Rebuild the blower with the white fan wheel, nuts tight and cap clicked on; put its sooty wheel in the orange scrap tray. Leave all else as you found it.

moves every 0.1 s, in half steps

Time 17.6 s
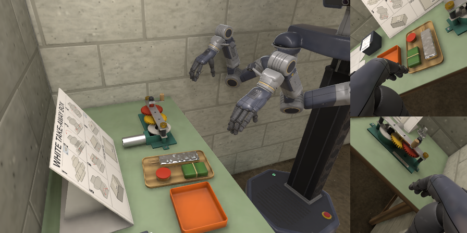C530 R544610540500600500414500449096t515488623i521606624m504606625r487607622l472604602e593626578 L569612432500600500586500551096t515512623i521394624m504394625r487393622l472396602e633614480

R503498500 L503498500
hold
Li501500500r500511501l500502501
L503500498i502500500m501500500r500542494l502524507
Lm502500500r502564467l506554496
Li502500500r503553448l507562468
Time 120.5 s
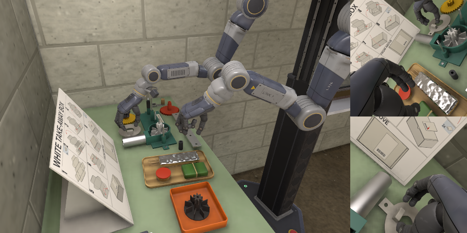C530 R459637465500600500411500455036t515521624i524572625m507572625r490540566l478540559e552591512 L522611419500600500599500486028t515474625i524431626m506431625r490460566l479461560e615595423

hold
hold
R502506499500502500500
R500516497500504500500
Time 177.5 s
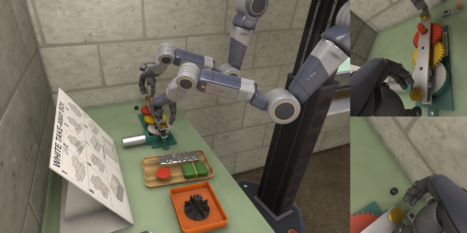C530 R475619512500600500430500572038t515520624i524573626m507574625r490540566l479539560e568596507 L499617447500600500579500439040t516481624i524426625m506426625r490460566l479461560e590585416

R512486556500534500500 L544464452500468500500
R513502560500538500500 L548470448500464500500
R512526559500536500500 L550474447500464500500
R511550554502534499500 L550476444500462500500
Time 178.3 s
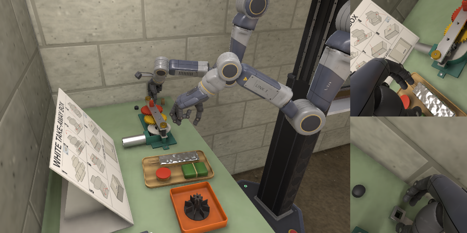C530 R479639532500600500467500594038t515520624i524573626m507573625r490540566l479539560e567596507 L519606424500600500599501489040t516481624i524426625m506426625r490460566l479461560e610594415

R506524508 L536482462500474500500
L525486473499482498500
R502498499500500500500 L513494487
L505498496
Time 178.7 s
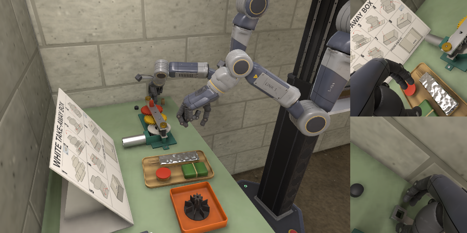C530 R479641533500600500468500595038t515520624i524573626m507573625r490540566l479539560e567596508 L524604419500600500600500500040t516481624i524426625m506426625r490460566l479461560e614595415

L502500499500500500500
hold
L503498500
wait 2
R502496499
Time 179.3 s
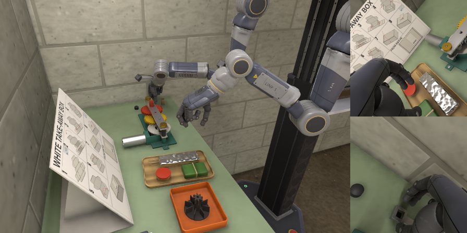C530 R479640533500600500468500595038t515520624i524573626m507573625r490540566l479539560e567596508 L524604420500600500600500500040t516481624i524426625m506426625r490460566l479461560e614595415

hold
hold
R502502499
R502514499
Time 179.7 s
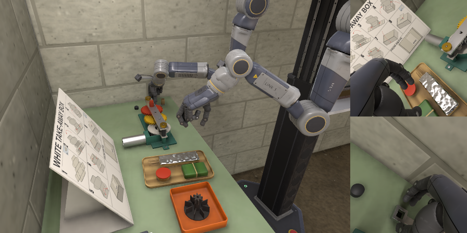C530 R479641533500600500468500595038t515520624i524573626m507573625r490540566l479539560e567596507 L524604420500600500600500500040t516481624i524426625m506426625r490460566l479461560e614595415

R502524499t500504500i500495500m500496500
R503524500t500510500i500494500m500490500
R503516500t500505500i500494500m500495500
R503508500t500505500i500494500m500495500
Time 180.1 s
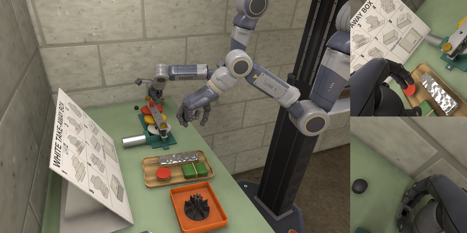C530 R479645533500600500468500595026t515526625i524567626m507567625r490540566l479539560e567596508 L524603420500600500600500500040t516481624i524426625m506426625r490460566l479461560e614595415

Rt500502499i500498499m500498499
Rt501509497i499496498m499495498r500500498l500501498
Rt501516495i499493497m499493497r500500497l501500497
Rt501518495i499492498m499492497
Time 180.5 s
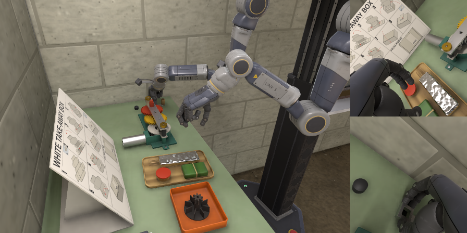C530 R479646532500600500468500595023t515527624i523566625m506566625r490540564l479539557e567596508 L524604419500600500600500500040t516481624i524426625m506426625r490460566l479461560e614595415

Rt501516496r500500497l501501497
R503498500r500500497l501501497
R503488500
R502474499r500500497l500500498
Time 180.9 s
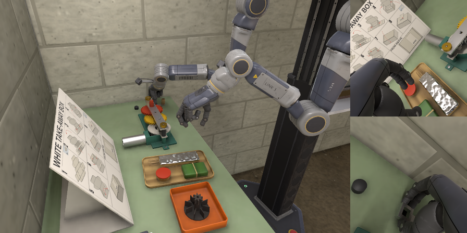C530 R479644533500600500468500595023t515528624i524566625m506566625r490540561l479540554e568596508 L524604420500600500600500500040t516481624i524426625m506426625r490460566l479461560e614595415

R503448490
R503424480r500501497l500500498
R503408470
R504404462500498500500
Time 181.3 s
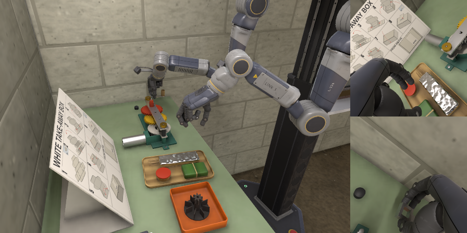C530 R479628528500600500468500595023t515528624i524566625m506566625r490541558l479540552e566595507 L524603420500600500600500500040t516481624i524426625m506426625r490460566l479461560e614595415

R504412446r499501498l500501499
R505426434499498498500
R505444418499496498500
R507460407500494500500
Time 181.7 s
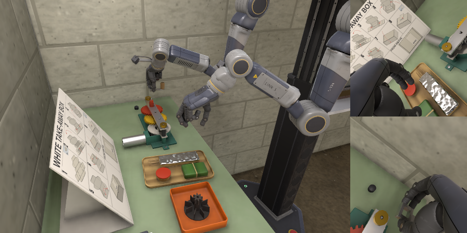C530 R480614512500600500465500594023t515528624i524566625m506566625r490542556l478541551e561594503 L524604420500600500600500500040t516481624i524426625m506426625r490460566l479461560e614595415

R508474401r500502499l500501499
R507486407500496500500
R505502428
R505512454499498498500
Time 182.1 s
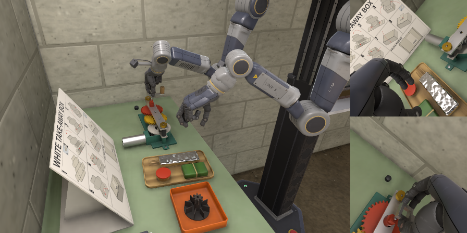C530 R481612494500600500463500593023t515528624i524566625m506566625r490543555l478542551e558592498 L524604419500600500600500500040t516481624i524426625m506426625r490460566l479461560e614595415

R503510478
hold
hold
hold
hold
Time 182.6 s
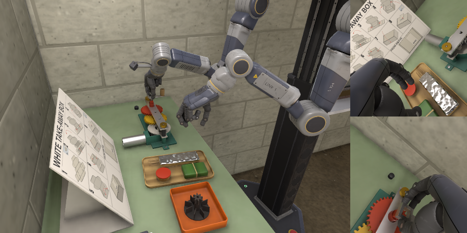C530 R481613493500600500463500593023t515528624i524566625m506566625r490543555l478542551e558592498 L524603420500600500600500500040t516481624i524426625m506426625r490460566l479461560e614595415

R500502500502500496500
R498508501504500492500
R498510501504500489500
R498510501504500489500
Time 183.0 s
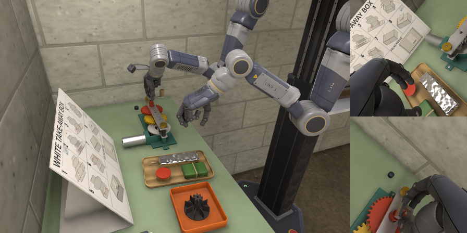C530 R481615493505600502463500593023t515528624i524566625m506566625r490543555l478542551e556591497 L524604419500600500600500500040t516481624i524426625m506426625r490460566l479461560e614595415

R500512500
R503514500502500499500
R504510502
R503502500
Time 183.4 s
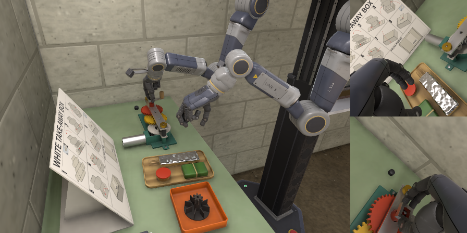C530 R481618493508600503463500593023t515528624i524566625m506566625r490543555l478542551e555591497 L524604419500600500600500500040t516481624i524426625m506426625r490460566l479461560e614595415

hold
hold
hold
hold
R503504500
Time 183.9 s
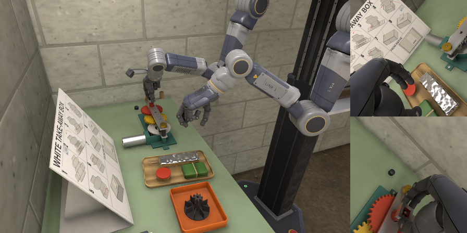C530 R481618493508600503463500593023t515528624i524566625m506566625r490543555l478542551e555591497 L524604419500600500600500500040t516481624i524426625m506426625r490460566l479461560e614595415

R503510500t500512497i499494499m500494498
R503510500t500504499i500498499m500498499
Rt500499500i500501500m500501500
Rt500498500i500502500m500502500
